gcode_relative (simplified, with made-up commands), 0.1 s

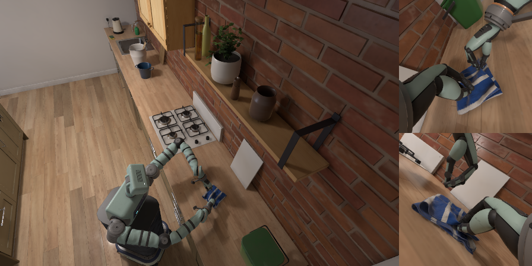R 591 248 25, 8 56 -83, 36 76 55, 0, tips 11 31 105, 15 42 105, 2 40 106. L 527 303 70, 0 0 -100, -99 13 0, 0, tips 11 -40 102, 20 -41 104, 2 -42 106. Camera 697 -514 1590, -21 65 -73, 94 34 3

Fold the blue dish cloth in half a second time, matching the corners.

T1 G91 G1 X0.0 Y0.0 Z0.0 A0.0 B0.0 C0.0 S0.5
